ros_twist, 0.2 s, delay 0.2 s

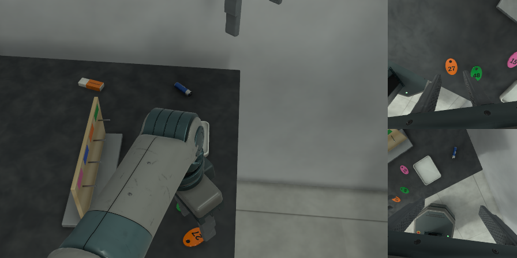R 692 -147 292, 0 0 -100, 0 -100 0, 128. L 577 149 54, -4 -17 -98, 98 -22 0, 52. Camera 308 477 752, 44 -52 -73, -76 -65 0

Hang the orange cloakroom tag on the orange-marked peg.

right_twist: {linear: {x: 0.000, y: 0.000, z: 0.000}, angular: {x: 0.00, y: 0.00, z: 0.00}}
right_gripper: {position: 0.128}
left_twist: {linear: {x: 0.000, y: -0.001, z: -0.003}, angular: {x: 0.00, y: 0.00, z: 0.00}}
left_gripper: {position: 0.052}
